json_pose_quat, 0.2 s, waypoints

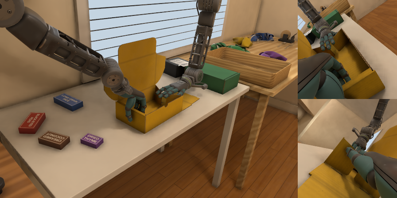R 91 -155 730, 2 61 -79, -1 79 61, 27, tips 56 104 74, 27 143 97, 4 150 106, -18 145 97. L 92 82 781, -1 2 -100, 2 100 2, 35, tips 15 -22 124, 21 -71 125, 4 -73 125, -12 -70 122. Base. Camera -450 680 1271, 56 -69 -46, -77 -64 4
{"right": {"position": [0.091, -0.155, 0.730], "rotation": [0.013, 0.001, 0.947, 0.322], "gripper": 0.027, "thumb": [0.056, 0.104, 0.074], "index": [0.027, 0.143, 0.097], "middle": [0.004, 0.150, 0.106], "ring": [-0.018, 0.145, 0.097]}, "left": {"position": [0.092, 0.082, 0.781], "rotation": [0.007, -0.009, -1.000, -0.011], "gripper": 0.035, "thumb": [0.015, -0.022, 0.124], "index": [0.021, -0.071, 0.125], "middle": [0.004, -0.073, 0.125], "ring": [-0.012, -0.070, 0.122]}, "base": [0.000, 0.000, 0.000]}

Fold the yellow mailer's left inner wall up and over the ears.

{"right": {"position": [0.090, -0.159, 0.724], "rotation": [0.007, 0.002, 0.952, 0.307], "gripper": 0.026, "thumb": [0.055, 0.104, 0.075], "index": [0.030, 0.139, 0.101], "middle": [0.004, 0.153, 0.102], "ring": [-0.021, 0.136, 0.106]}, "left": {"position": [0.092, 0.086, 0.776], "rotation": [0.008, -0.009, -1.000, -0.025], "gripper": 0.016, "thumb": [0.016, -0.035, 0.122], "index": [0.021, -0.063, 0.124], "middle": [0.004, -0.068, 0.124], "ring": [-0.012, -0.068, 0.122]}, "base": [0.000, 0.000, -0.001]}
